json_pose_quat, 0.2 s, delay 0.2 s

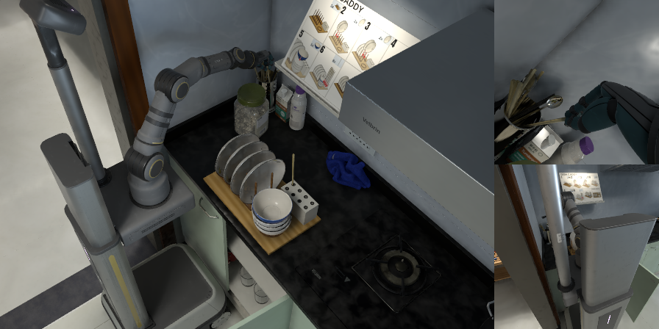R 681 161 1075, 38 0 -93, 92 9 38, 0, tips 13 32 105, 19 40 105, 6 46 105. Base. Camera -284 -1025 2323, 38 51 -77, 81 -59 0
{"arm": {"position": [0.681, 0.161, 1.075], "rotation": [0.142, 0.664, 0.723, 0.130], "gripper": 0.000, "thumb": [0.013, 0.032, 0.105], "index": [0.019, 0.040, 0.105], "middle": [0.006, 0.046, 0.105]}, "base": [0.000, 0.000, 0.000]}

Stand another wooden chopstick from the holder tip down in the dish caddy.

{"arm": {"position": [0.651, 0.144, 1.182], "rotation": [0.162, 0.665, 0.718, 0.129], "thumb": [0.013, 0.034, 0.104], "index": [0.020, 0.042, 0.106], "middle": [0.006, 0.045, 0.105]}}
